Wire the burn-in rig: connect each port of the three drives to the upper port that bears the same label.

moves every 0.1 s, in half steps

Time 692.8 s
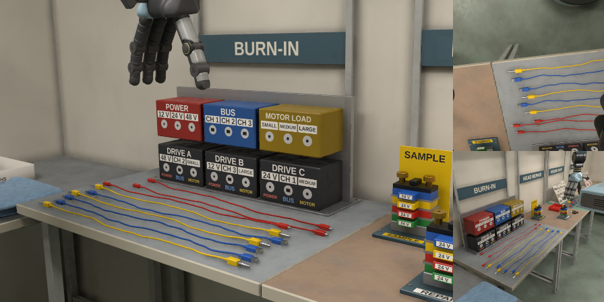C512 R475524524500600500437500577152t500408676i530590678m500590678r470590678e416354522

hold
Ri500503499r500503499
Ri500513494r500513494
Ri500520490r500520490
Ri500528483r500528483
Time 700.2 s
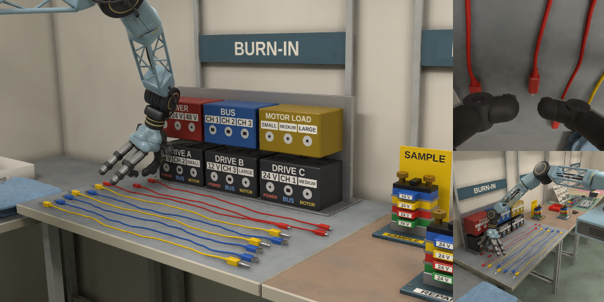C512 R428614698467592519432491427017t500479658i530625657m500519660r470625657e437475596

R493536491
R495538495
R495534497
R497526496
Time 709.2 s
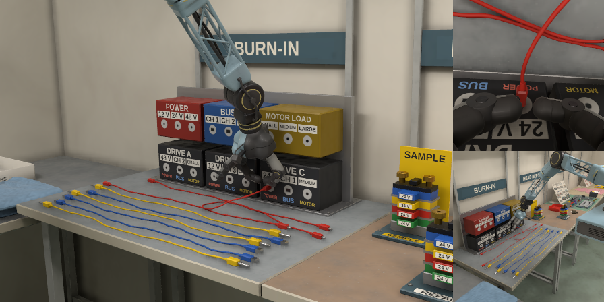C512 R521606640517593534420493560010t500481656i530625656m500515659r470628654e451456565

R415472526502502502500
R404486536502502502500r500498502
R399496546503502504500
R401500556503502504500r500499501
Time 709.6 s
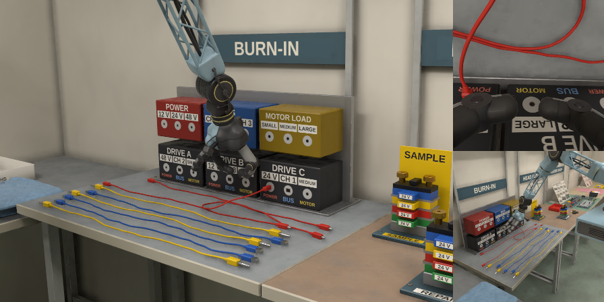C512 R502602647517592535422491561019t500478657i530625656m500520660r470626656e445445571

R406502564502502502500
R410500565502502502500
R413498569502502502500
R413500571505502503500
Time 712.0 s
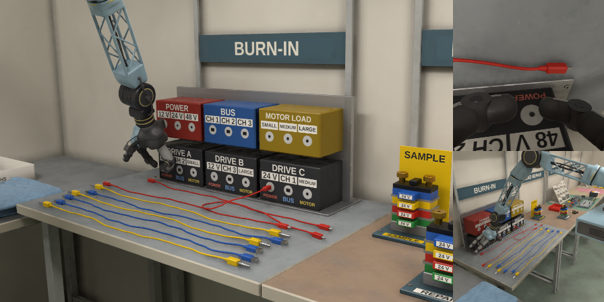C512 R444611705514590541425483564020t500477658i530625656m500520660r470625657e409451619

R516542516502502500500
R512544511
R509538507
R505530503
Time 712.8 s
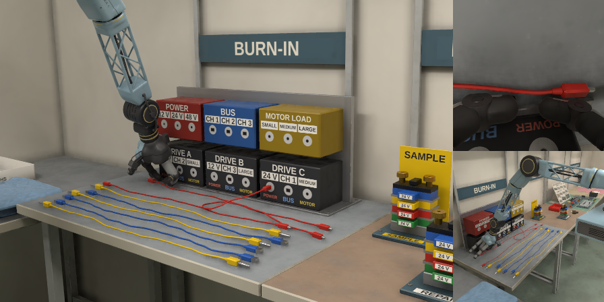C512 R445622706515590541426482565019t500478657i530625656m500520660r470625657e410462621

R478504475
R478502475t500498502
R478502475
R476504473
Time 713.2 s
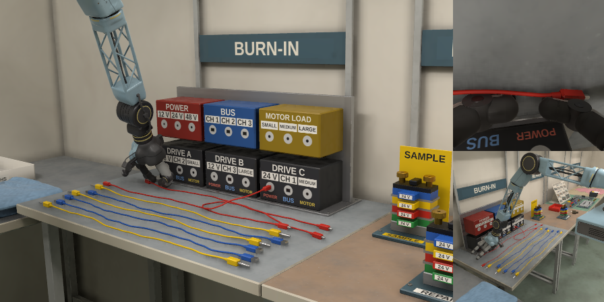C512 R441622702515590542426482565019t500478657i530625656m500520660r470625657e410459620

R478504475t500498502e509490491
R478504475
R483504478t500498502
R486504486
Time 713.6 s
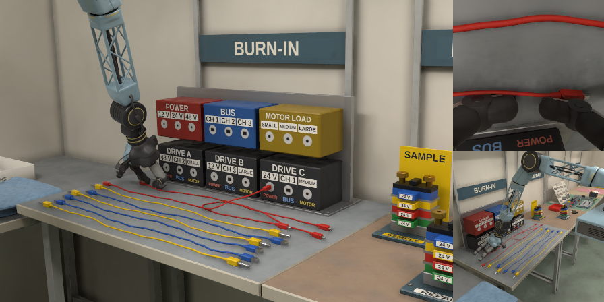C512 R438622697515590542426482565019t500478657i530625656m500520660r470625657e411456618

R493504493t500498502
hold
Rt500498502
R498502498
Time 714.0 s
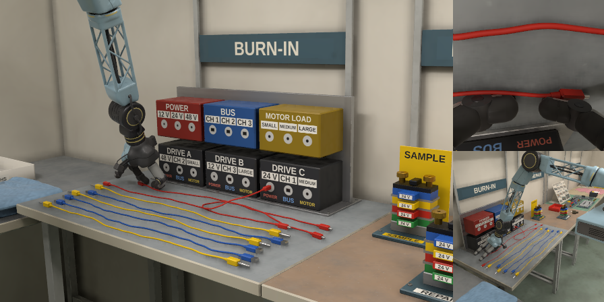C512 R437622697515590541426482565019t500478658i530625656m500520660r470625657e411456618

R498484498500498500500
R498464498500494500500t500497502
R496448503500484498500t500499500
R495448505500474498500t500501499
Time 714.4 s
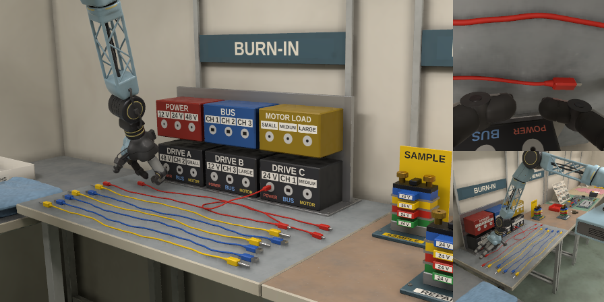C512 R436616697513590542422483561021t500476659i530625656m500520660r470625657e412451616

R493466507500468498500
R495482507498462498500
R493492507499460496500t500501499
R493492509499460496500
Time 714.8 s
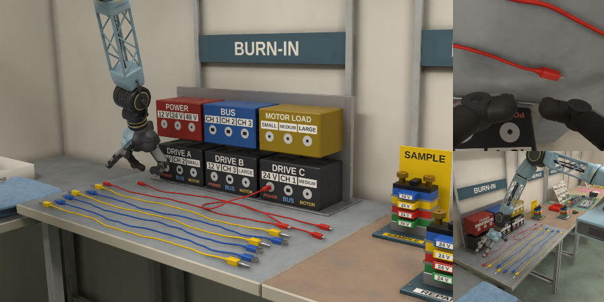C512 R435611698505590544409486539020t500477658i530625656m500520660r470625657e418449610

R491492507500460498500
R493492509500460498500
R493492509502460498500
R491492509502460498500
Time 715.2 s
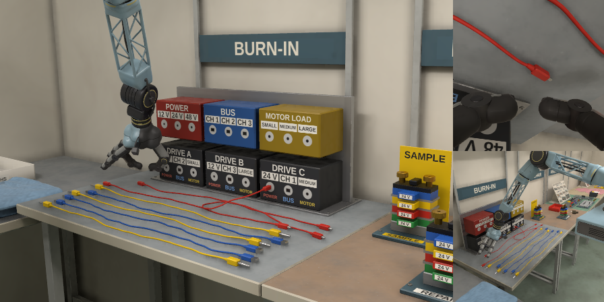C512 R433609700494590543401488512020t500477658i530625656m500520660r470625657e427453603

R493492507502462498500e534524469
R493492509502462498500e531528474
R491492509502462498500e531532474
R493496509502466500500e525532478
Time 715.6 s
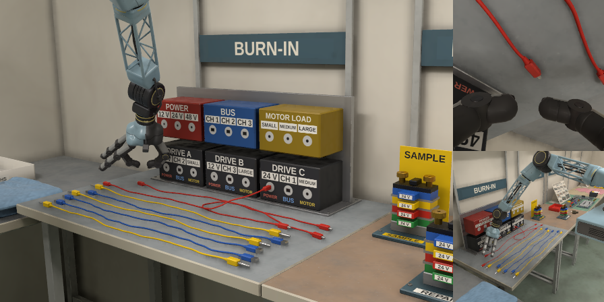C512 R430608702484590541402490484020t500477658i530625656m500520660r470625657e433458598

R495504507502472500500
R493514505502476500500
R497524505502484500500
R498530502502492500500
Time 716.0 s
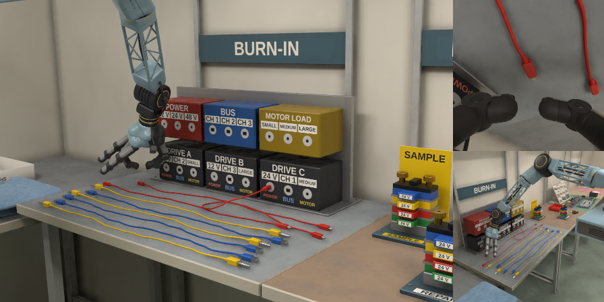C512 R429609703478590539406491468020t500477658i530625656m500520660r470625657e436465596

R500522500500496500500
hold
hold
hold
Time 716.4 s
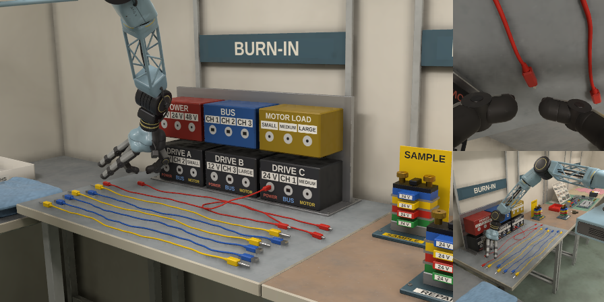C512 R429613703477589538407491465020t500477658i530625656m500520660r470625657e436468596

R498512500
R496528501
R496538499500498500500
R498540498
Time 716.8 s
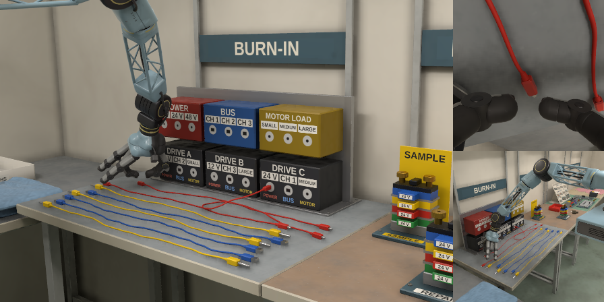C512 R429616703477589538407491465020t500477658i530625656m500520660r470625657e436472597

R500532498
R500524500
R500512500
hold
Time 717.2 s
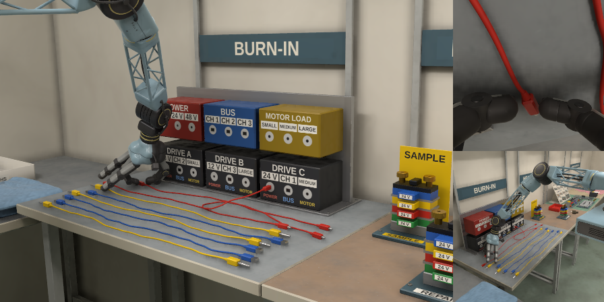C512 R429623703477589538407491464019t500478657i530625656m500520660r470625657e436477597

hold
Rt500503501m500497500
R500502498500500500500t500504501m500495500
hold
Rt500504500m500495500
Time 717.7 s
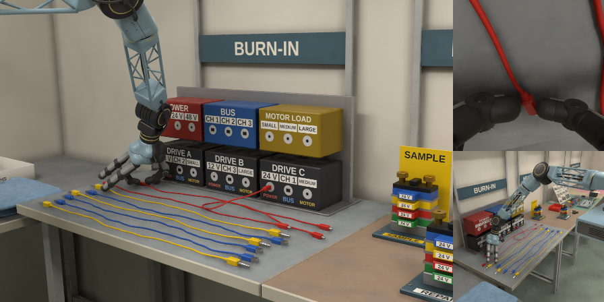C512 R429623703477589538407491464013t500481658i530625656m500517660r470625657e436476597

Rt500499500m500499500
Rt500505497i500496503m500490494r500496503
Rt500511493i500493506m500479487r500493506
R498502500t500517490i500493506m500473481r500493506
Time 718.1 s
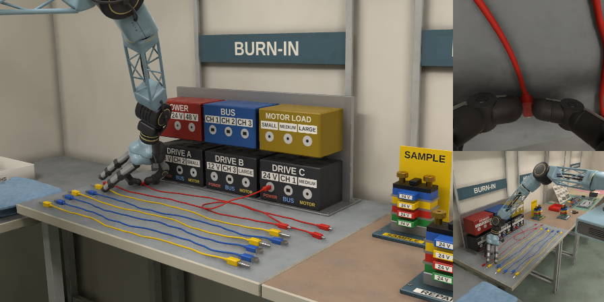C512 R429623703477590538407491464007t500482656i530622659m500512658r470622659e436477597

Rt500513493i500492506m500480488r500492506
Rt500512494i500492506m500482490r500492506
Rt500514493i500492506m500479487r500492506
Rt500516491i500492506m500476484r500492505
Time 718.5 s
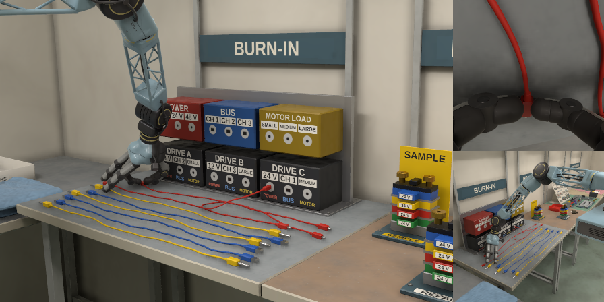C512 R428623703476590538407490464005t500483657i530619662m500512659r470612667e436477597

Rt500518490m500473482r500492505
Ri500511490r500515488
Ri500514487m500472481r500516488
Rr500516488
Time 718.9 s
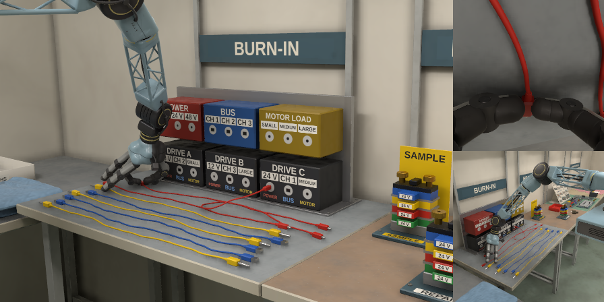C512 R428623703476589538407490464005t500484657i530626656m500513659r470619662e436477597

Ri500505495r500508494
Ri500498502
Ri500497503
Ri500497503
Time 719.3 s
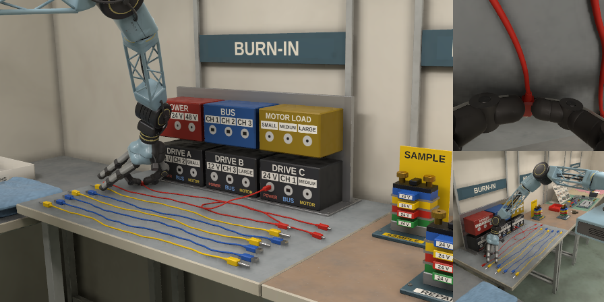C512 R428623703477589538407491464005t500484657i530628654m500513659r470625656e436476597

hold
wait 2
R504482497500502500500
R507460493500504500500
R524446481500514500500
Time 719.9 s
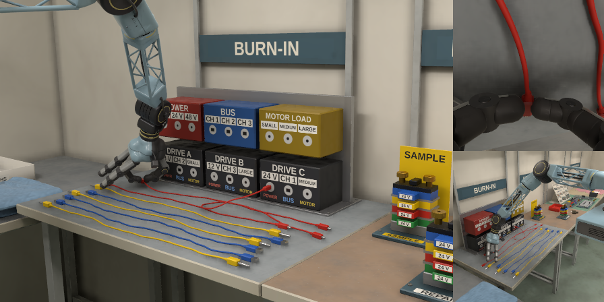C512 R429619703477589539407491465005t500484657i530627654m500512659r470625656e437473596

R537452463500526500500
R550470453500534500500
R553486448500538500500
R559496445500540500500
